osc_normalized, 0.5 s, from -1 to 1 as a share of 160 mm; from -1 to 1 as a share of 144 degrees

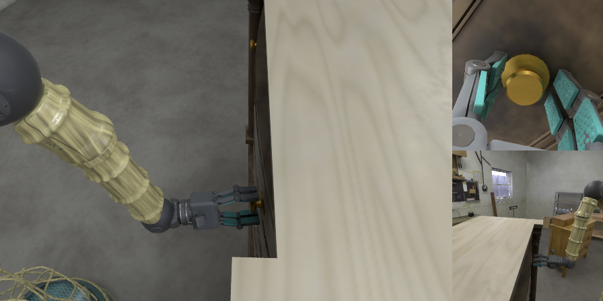R 595 -764 83, 50 -87 0, -40 -23 -89, 57. Camera 287 -892 772, 51 30 -81, 43 -90 -6

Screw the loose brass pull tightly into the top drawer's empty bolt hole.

[-0.004, 0.001, -0.007, -0.171, 0.294, -0.002, -0.02]
